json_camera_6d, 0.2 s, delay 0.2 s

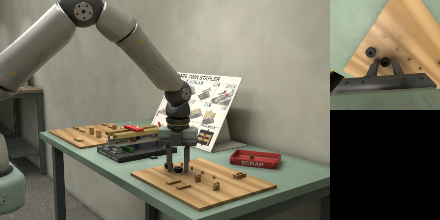R 39 171 1151, 1 99 16, 98 2 -19, 37. Base. Camera 373, 0 -99 -16
{"arm": {"position": [0.039, 0.171, 1.151], "rotation": [0.186, -0.155, 0.970, 0.982, 0.023, -0.185], "gripper": 0.037}, "base": [0.000, 0.000, 0.000]}

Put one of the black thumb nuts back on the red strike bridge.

{"arm": {"position": [0.039, 0.172, 1.151], "rotation": [0.186, -0.155, 0.970, 0.983, 0.021, -0.185], "gripper": 0.000}, "base": [0.000, 0.000, 0.000]}
